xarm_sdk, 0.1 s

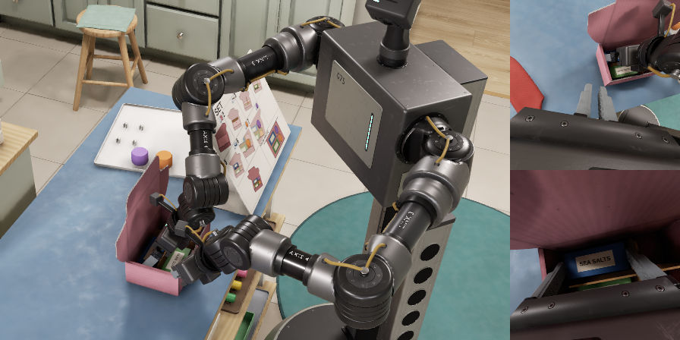R 597 -95 46, 38 -34 -86, -67 -74 0, 106. L 604 103 176, 25 -59 -77, -92 -40 0, 13. Base. Camera 1001 1154 1365, -37 -69 -62, -91 42 7
right.set_servo_cartesian([596.9, -94.9, 45.8, -179.8, -30.6, -42.3])
right.set_gripper_position(816)
left.set_servo_cartesian([603.8, 103.4, 176.4, -179.9, -39.9, -66.8])
left.set_gripper_position(99)
base.move(0.0, 0.0, 0.0)

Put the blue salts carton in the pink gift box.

right.set_servo_cartesian([596.5, -95.1, 47.0, -179.8, -30.6, -42.3])
right.set_gripper_position(839)
left.set_servo_cartesian([603.5, 103.4, 176.6, -179.9, -39.9, -66.8])
